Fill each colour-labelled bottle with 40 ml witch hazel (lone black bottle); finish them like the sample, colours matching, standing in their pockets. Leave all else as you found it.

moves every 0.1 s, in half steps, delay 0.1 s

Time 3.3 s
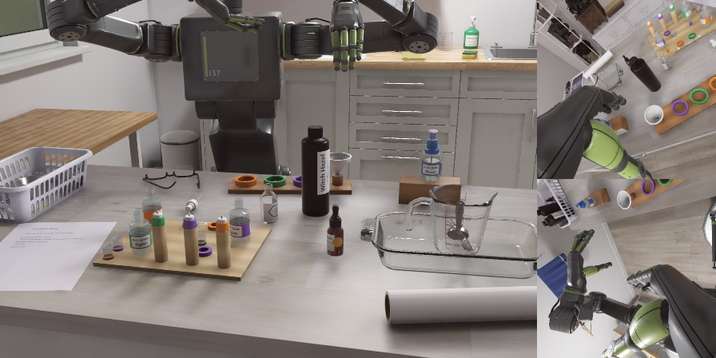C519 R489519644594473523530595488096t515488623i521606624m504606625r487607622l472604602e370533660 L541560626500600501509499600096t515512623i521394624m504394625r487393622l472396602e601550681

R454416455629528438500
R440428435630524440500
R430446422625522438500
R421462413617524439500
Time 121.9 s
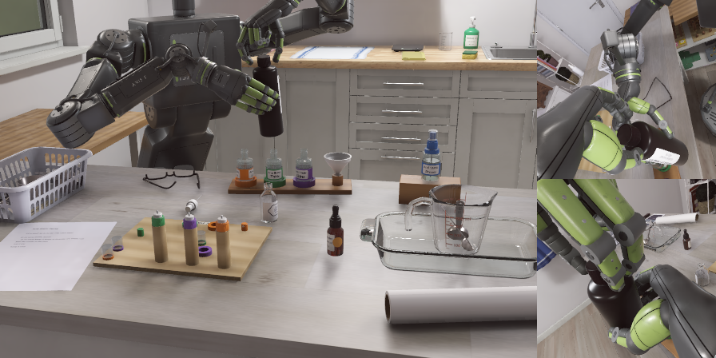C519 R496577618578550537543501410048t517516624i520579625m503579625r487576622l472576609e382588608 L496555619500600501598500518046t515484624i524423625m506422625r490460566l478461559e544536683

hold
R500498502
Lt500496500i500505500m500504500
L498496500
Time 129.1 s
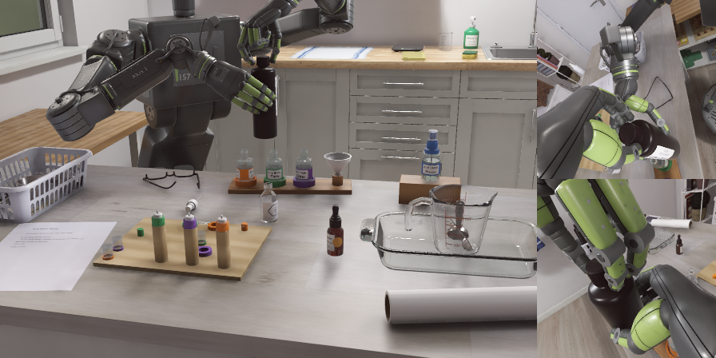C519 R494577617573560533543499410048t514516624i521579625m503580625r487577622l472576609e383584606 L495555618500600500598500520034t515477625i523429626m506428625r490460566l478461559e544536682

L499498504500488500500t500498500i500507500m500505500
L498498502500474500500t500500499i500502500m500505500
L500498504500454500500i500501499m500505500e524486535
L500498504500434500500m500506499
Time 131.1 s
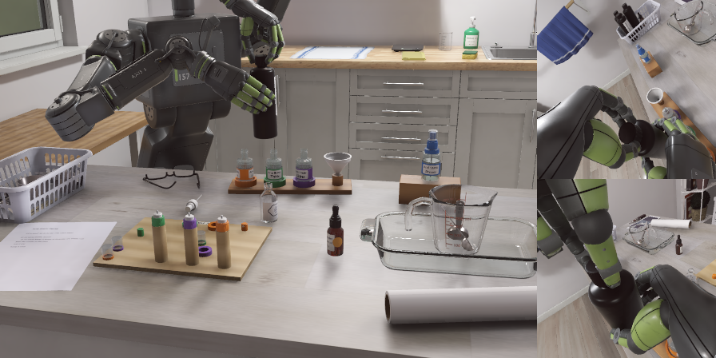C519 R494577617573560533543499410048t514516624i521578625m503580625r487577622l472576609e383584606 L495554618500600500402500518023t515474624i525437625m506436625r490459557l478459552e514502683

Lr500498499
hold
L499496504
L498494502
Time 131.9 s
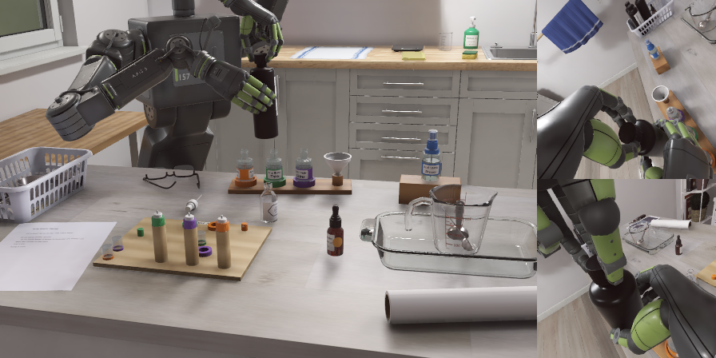C519 R494577617572561533543499409048t514516624i522578625m504580625r487576621l472576609e383583606 L495553618500600500400500507023t515474624i525437625m506436625r490457556l478458551e512502683

hold
hold
hold
L500486504
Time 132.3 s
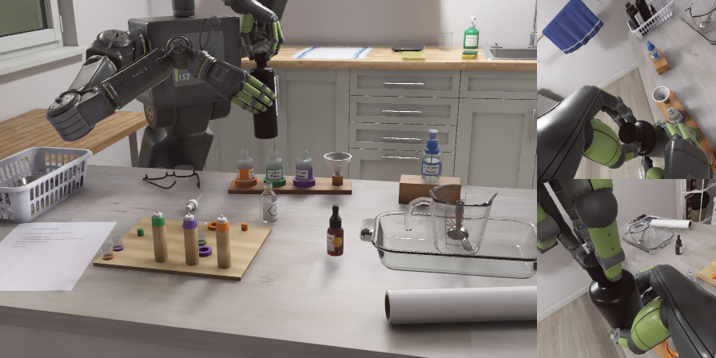C519 R494577617572561533543499410048t514516624i522578625m504580625r487576621l472576609e383583606 L495553618500600500400500507023t515474624i525437625m506436625r490457556l478458551e512501683

R500496504500500500500 L502472504t503483496m499507498
Rt506548482r501493499 L514466496
L525468489t503484496
L528480484500506500500m500506498
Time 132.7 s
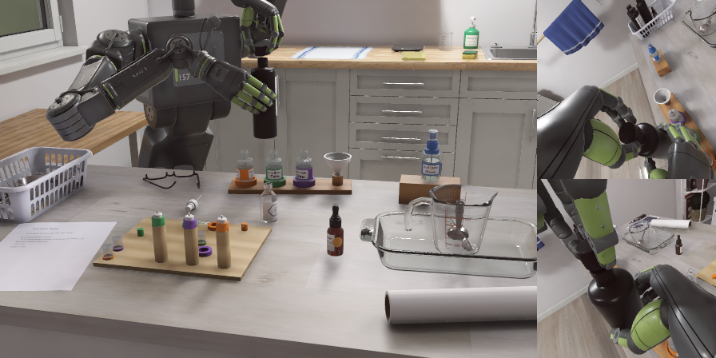C519 R494577617572560533543499410048t515516624i522578625m504580625r487576621l472576609e383583606 L496548617500600500400500507023t515474625i525437625m506436625r490457556l478458551e511500684

L530490482500514500500t502488497i498508498m500504499
R500498502 L547494474500522500500
L566494464500528500500
L581494456500534500500e539518503
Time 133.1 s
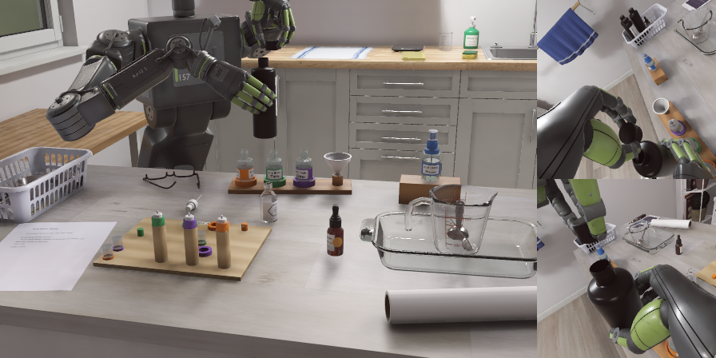C519 R494577617572560533543499410048t516516624i522579625m504580625r487576621l472576609e383583606 L503545612500600500401500517024t515475625i524437626m506436626r490457556l478458551e515502684

L589496455500536500500t502487497i498509497m500505498e543520505
L592496465498536500500t502485497i498510497e548520510
L588500481498532500500t502484496m500506498
L589514503498530498500
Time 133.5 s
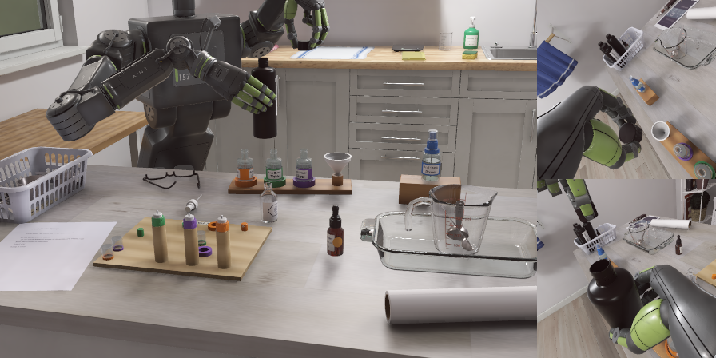C519 R494577617572561533543499410048t516516624i522579625m504580625r487576621l472576609e383583606 L522545602499600501409499542023t515475625i524437626m506436625r490457556l478458551e524506685

L585530520498528498500
L567546520500526500500
L544556511500524500500
L531566504500528500500e545532523
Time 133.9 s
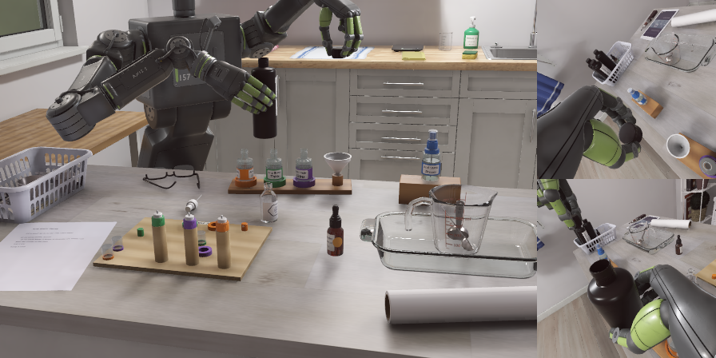C519 R494577617572561533543499410048t516516624i522579625m504580625r487576621l472576609e383583606 L538550604500600500419500558023t515475625i524437626m506436626r490457556l478458551e539512693

L528576501500534500500
L530588498500538500500
L530598498500540500500
Rt503548481r502493499 L530602496498538500500e538562512
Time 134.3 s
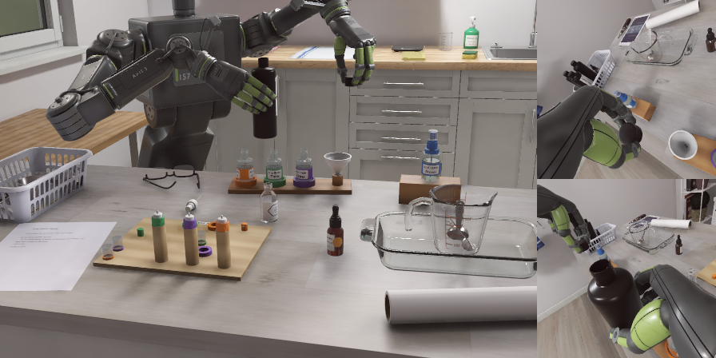C519 R494577617572561533543499410048t516516624i522579625m504580625r487576621l472576609e383583606 L547569604500600501438499578023t515475625i524437626m506436626r490457556l478458551e549521698

L530604494498536500500e529560507
L528604495500538500500e525564503
L526602495500538500500e520566498
L522588495498536500500
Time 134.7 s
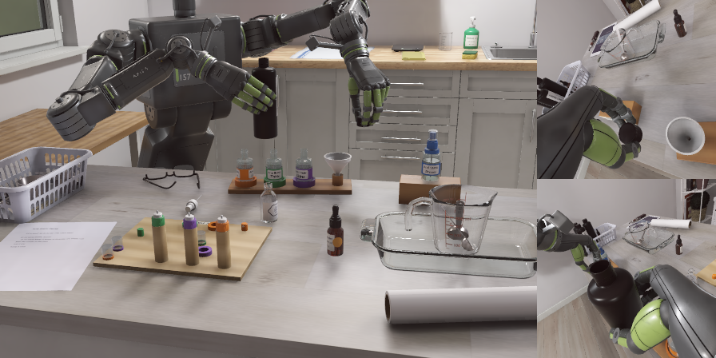C519 R494577617572561533543499410048t515516624i522578625m504580625r488576621l472576609e383583606 L553592603500600501463499593023t515475625i524437626m506436626r490457556l478458551e556534700

L518570496498534500500
L512546499500526500500
L506532501500516498500
L506534499
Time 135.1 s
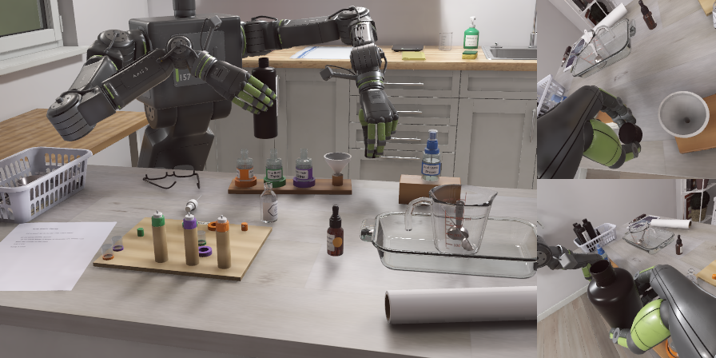C519 R495577617572561533543499410048t515516624i522578625m504580625r488576621l472576609e383583606 L558608601500600501486499599023t515475625i524437626m506436626r490457556l478458551e559546700

L508544499498502500500
L508548499
L506546499500500500500
L502538500e494520485
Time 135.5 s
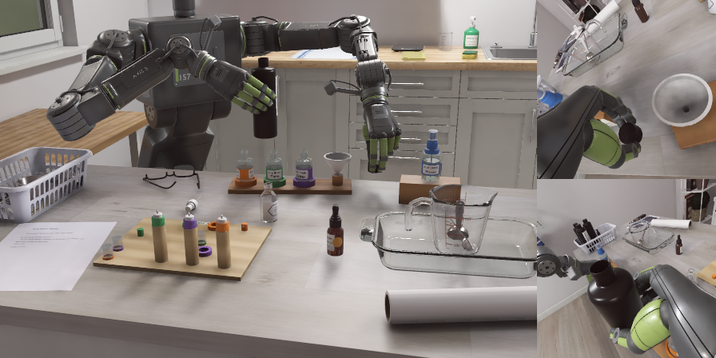C519 R494577617572561533543499410048t515516624i522578625m504580625r488576621l472576609e383583606 L559617601500600500490500599023t515475625i524437626m506436626r490457556l478458551e559552699

L498528502e497514488
Re498498500 L498514502e497506492
hold
hold
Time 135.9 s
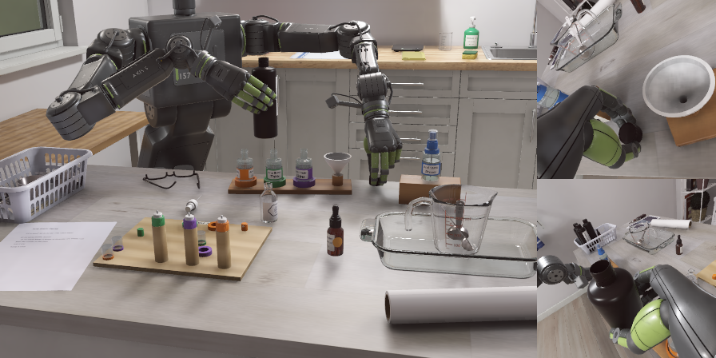C519 R494577617572561533543499410048t515516624i522578625m504580625r488576621l472576609e383583606 L560625601500600500490500599023t515475625i524437626m506436626r490457556l478458551e558555697

hold
hold
L498502502
L498508502
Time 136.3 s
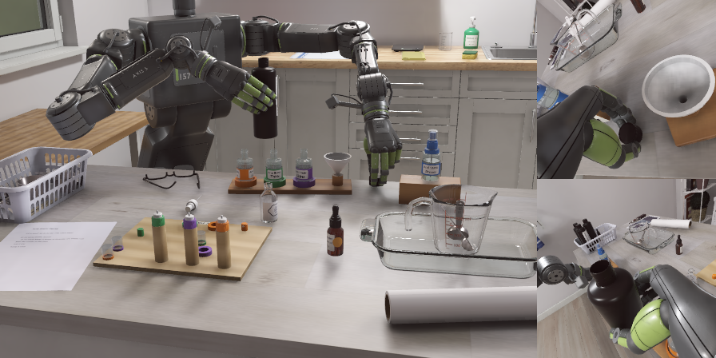C519 R494577617572561533543499410048t515516624i522578625m504580625r488576621l472576609e383583606 L560625601500600500489500599023t515475625i524437626m506436626r490457556l478458551e558555697

L498510502
L498508502
R498496502 L498508502
L498498502
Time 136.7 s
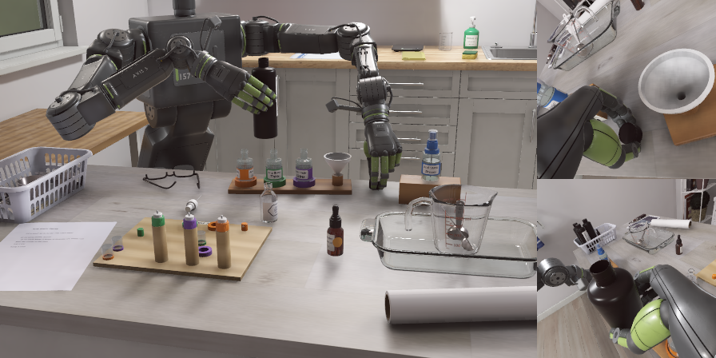C519 R494577617572561533543499410048t515516624i522578625m504580625r488576621l472576609e383583606 L560627601500600500489500599023t515475625i524437626m506436626r490457556l478458551e558556697

L498496502
hold
hold
hold
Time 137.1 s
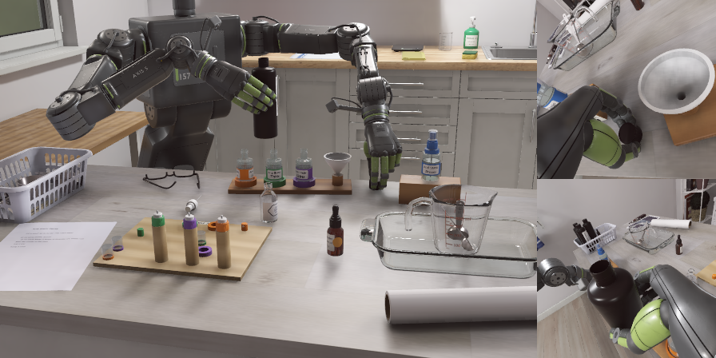C519 R494577617572561533543499410048t515516624i522578625m504580625r488576621l472576609e383583606 L560627601500600500489500599023t515475625i524437626m506436626r490457556l478458551e558556697

Lt501485496i498511496
hold
Lt501493499i499505499m500503499
Lt501500500i500499500m500499500
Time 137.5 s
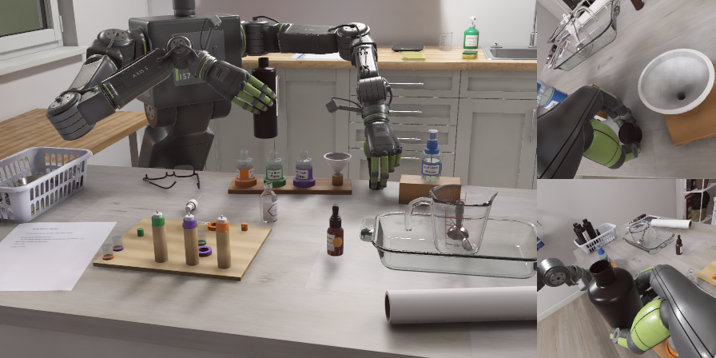C519 R494577617572561533543499410048t515516624i522578625m504580625r488576621l472576609e383583606 L560627601500600500489500599023t514475624i523438625m506436626r490457556l478458551e558556697

Lt501502500i500497500m500497500
L498498502500498500500t501504500i500495500m500495500
L498492502t501510500i500486500m500488500r500502502l500501502
L496482502t501508500i500488500m500490500r500501504l500501503
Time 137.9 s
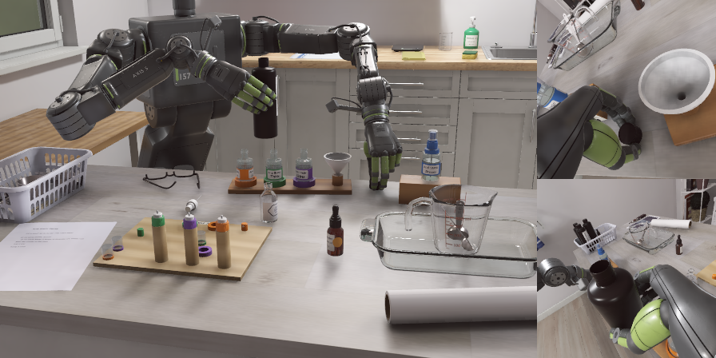C519 R494577617572561533543499410048t515516624i522578625m504580625r488576621l472576609e383583606 L560627601500600500489500599028t514477625i524435626m506434626r490457556l478458551e558556697

L498466502t500503500i500492500r500503505l501502506
L498450502r500501506l500501504
L498450502r500500504
L498462502i500501500r500500504l500500502
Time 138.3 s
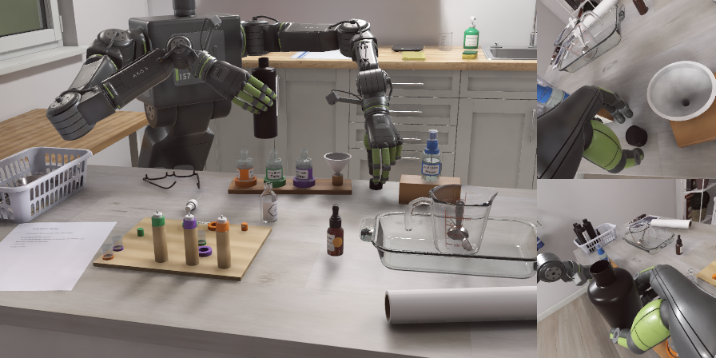C519 R494577617572561533543499410048t515516624i522578625m504580625r488576621l472576609e383583606 L560621601500600500489500599046t515484625i524423626m506423626r490460561l478460556e559553698

L498480502
hold
Lr500500501l500500501
Ll500500501
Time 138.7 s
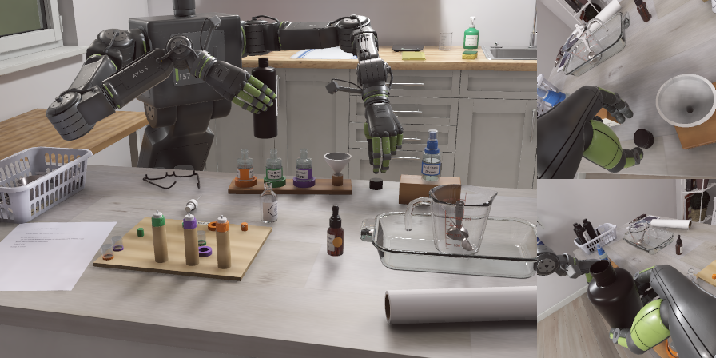C519 R494577617572561533543499410048t515516624i522578625m504580625r488576621l472576609e383583606 L560616601500600500489500599045t515483625i524424626m506423626r490460565l478460558e559551699

hold
Lt500501500i500498500m500502499
Lt500507501i498490501m499513493
Lt500518501i495480501m499528476
Lt500525499i493476499m500528461l501501501
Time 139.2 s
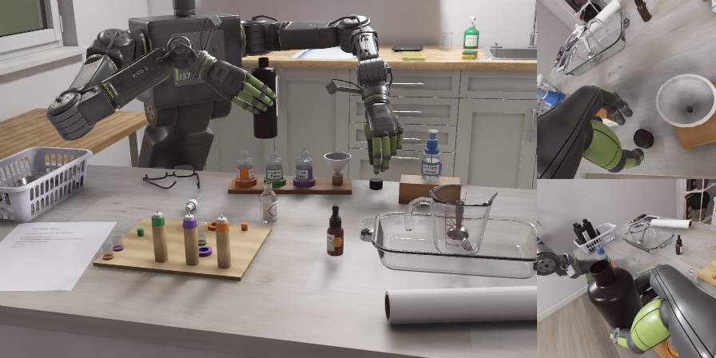C519 R494577617572561533543499410048t515516624i522578625m504580625r488576621l472576609e383583606 L560616601500600500489500599047t515487625i523418627m506431621r490460566l478460559e559551699

Lt501522497i494481496m499518460
Li496490497m500505476
Li498496498m501502488
Lm501501495
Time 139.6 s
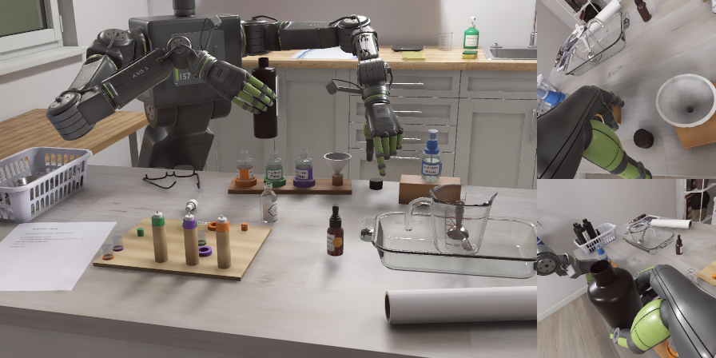C519 R494577617572561533543499410048t515516624i522578625m504580625r488576621l472576609e383583606 L560616601500600500489500599071t515511623i516395624m505455579r490460566l479461559e559551699

hold
hold
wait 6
R494494497502500504500 L490490501500504498500t499490501i499512502
R489488493507500507500 L482482502499508494500
